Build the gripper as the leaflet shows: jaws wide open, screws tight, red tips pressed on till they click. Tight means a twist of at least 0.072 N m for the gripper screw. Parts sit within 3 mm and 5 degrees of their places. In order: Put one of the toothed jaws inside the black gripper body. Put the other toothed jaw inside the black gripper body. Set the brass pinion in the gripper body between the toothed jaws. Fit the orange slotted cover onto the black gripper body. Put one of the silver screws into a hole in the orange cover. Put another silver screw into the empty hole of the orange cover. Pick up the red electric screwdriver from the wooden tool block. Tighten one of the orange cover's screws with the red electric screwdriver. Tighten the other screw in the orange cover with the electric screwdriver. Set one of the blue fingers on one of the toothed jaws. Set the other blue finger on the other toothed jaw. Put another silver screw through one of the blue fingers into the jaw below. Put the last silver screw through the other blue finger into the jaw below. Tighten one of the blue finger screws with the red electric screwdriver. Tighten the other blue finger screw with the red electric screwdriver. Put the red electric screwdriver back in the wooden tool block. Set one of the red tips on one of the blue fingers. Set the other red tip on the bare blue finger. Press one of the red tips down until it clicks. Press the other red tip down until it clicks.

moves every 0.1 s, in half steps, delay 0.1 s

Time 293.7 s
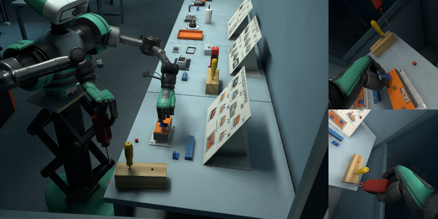C534 R451647449487595472591500458037t513518624i522570625m507571626r490543556l479537554e357612438 L499692515500600499515501599001t515467624i517445626m507456568r490460561l480462555e483648619

hold
L499504504498496498500
L501508508496492497500
L501508508496492499500
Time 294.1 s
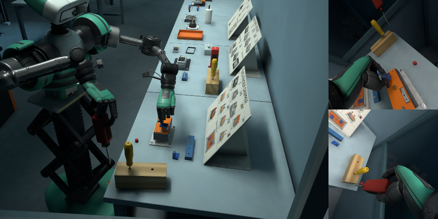C534 R451647449487595472591500458037t513518624i522570625m507571626r490543556l479537554e357612438 L499693515501600499514501599001t515467624i517445626m507456568r490460561l480462555e483648620

L499502504
hold
hold
hold
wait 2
